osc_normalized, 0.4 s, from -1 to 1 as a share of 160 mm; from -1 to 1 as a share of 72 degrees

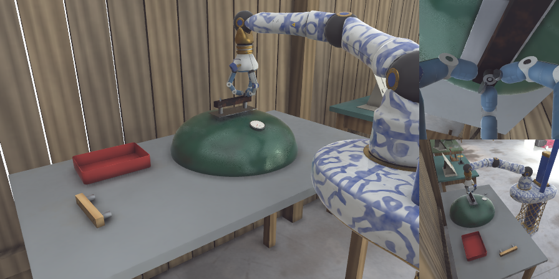R 655 -52 194, -2 -1 -100, 100 -9 -2, 24, tips 0 -21 133, 15 12 132, -16 9 132. Base. Camera -258 720 481, 78 -52 -36, -56 -82 -3

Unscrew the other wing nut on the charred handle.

[-0.003, 0.000, 0.001, -0.006, 0.002, -0.105, 0.46, 0.000, 0.000, 0.000, 0.007, 0.000, 0.000, 0.000, 0.000, 0.000, 0.000, 0.000, 0.000]
